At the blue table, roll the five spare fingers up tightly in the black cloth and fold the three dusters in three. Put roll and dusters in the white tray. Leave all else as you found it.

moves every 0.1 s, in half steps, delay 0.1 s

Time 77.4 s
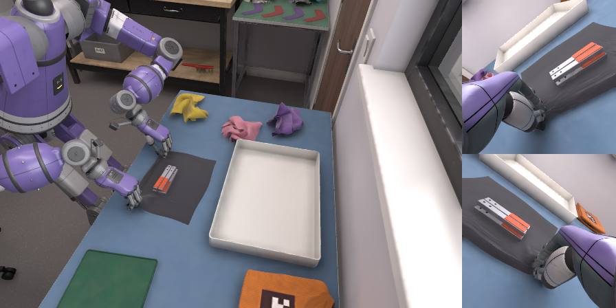C544 R427686391506600499597494477000t514545621i521556626m503553624r487550622e335633359 L440687444506600498403506523000t518450620i521440626m504453621r488449622e441628520

Lt503475485m501502499
hold
R501504497 L500504500
R503500497501500504500 L502500499501500504500m500503499
R507492496500500506500 L504492499502502506500
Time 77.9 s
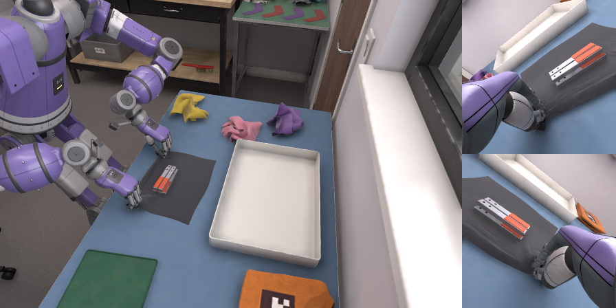C544 R427686391505600499597495476000t514545621i521556626m503553624r487549622e335633359 L440686443505600498403505524000t518450620i521440626m505453621r488450622e441628520

R509486495501500508500 L506484498503502508500
R509482495501500508500m502490495 L509482497503500509500
R511482494501500510500 L512484498504500511500r500501500
R511484496504500511500t506529484 L512484498504500511500
R512486498504500511500 L511486496502500512500
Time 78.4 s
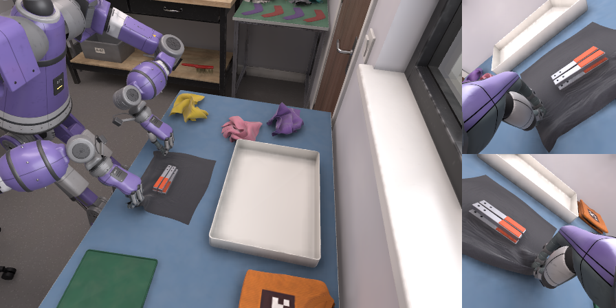C544 R429683390497600500597503476000t514546621i521556626m503553624r487549622e340633357 L442683443497600501403497524000t517447619i521442626m505455621r488451622e443625520

R510490499501500510500i498475488 L509490497501500510500
R506494500m502489495r500499500 L506494498r500498500
R502498499501500502500 L502498499501500502500
hold
Rt505529483 Lt503480487i498524489
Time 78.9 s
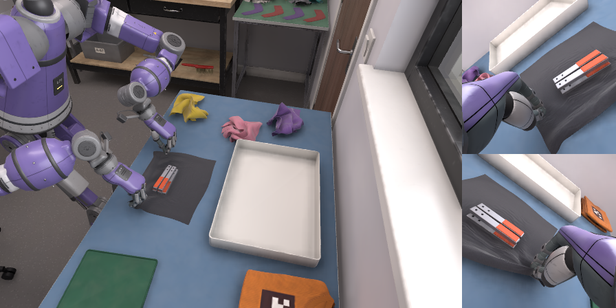C544 R431681389491600502597509477000t515547621i523555626m505554625r487548622e345633357 L444681443491600502403491524000t517447619i521442626m505455621r488449622e444623521

R500500500 L500500500t501487492i499519492m500499501
Lt500495496i499514495m500496502
Lt499502499i498510497m499495503
L498500501499500498500t499504500i497507498m499495503r500499500
L496500499499500496500t498509502i499503500m499492504r499497500
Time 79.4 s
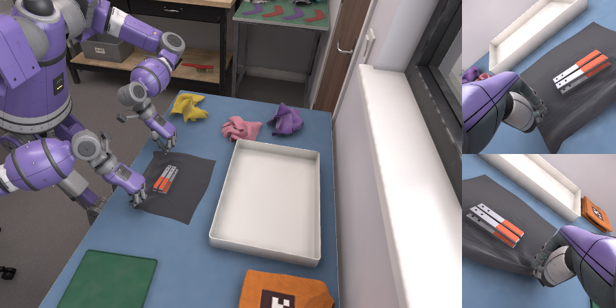C544 R431681389491600502597509477000t515547622i523555626m505554625r487548622e345633357 L444680442491600502403491524000t517449619i523444626m504454621r488449622e444623520

L495502497498500494500t497516503i500496501m500489503r500493500
L493502498499500492500t498514503m500492502r500495500
L491502499499500492500t499513503i500492501m500491501r500492500
L491500497498500494500t500505502i499497500m500496501r500496500
L491502497498500494500t500507501i499493499m500493500r500492500
